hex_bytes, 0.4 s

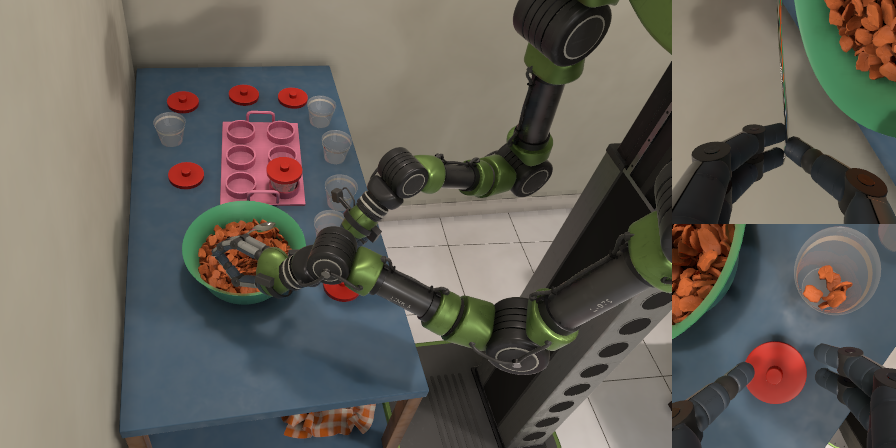R 122 970 789, -17 97 15, 67 1 74, 50, tips 0 -34 146, 12 33 147, -12 34 147. L -116 880 687, -86 20 46, -2 90 -43, 0, tips 0 8 144, 12 -6 146, -12 -5 145. Base. Camera 1839, 8 75 66, 99 -11 0

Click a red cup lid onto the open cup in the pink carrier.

7717718317E96667B0ACD80081C7F28007FA7F38007FB7F3800800800800800800FFF800800800800800800800800800800800800
